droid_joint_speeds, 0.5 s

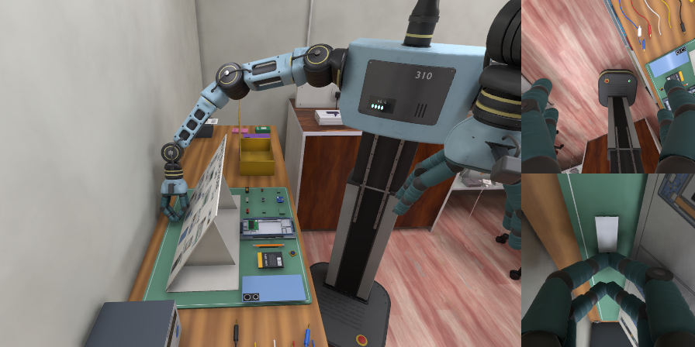R joints 47 76 -96 57 -33 37 5, 406 -577 29, 36 21 -91, -50 87 0, 0, tips 18 -5 131, 19 6 131, -19 4 131, -19 -7 130. L joints 113 21 -98 68 -70 98 -43, 543 109 431, 0 0 -100, 0 -100 0, 112, tips 19 66 131, 19 -66 131, -19 -66 131, -19 66 131. Torso joints 857. Base. Camera 922 7 676, -75 -38 -54, -46 89 2

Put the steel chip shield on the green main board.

[-0.18, 0.11, 0.05, -0.01, 0.24, 0.04, -0.27, 1.00, 0.000, 0.000, 0.000, 0.000, 0.000, 0.000, 0.000, 0.000, 0.000, 0.000, 0.000, 0.000, 0.00, 0.00, 0.00, 0.00, 0.00, 0.00, 0.00, 0.00, 0.000, 0.000, 0.000, 0.000, 0.000, 0.000, 0.000, 0.000, 0.000, 0.000, 0.000, 0.000, 0.000, 0.000, 0.000, 0.000]
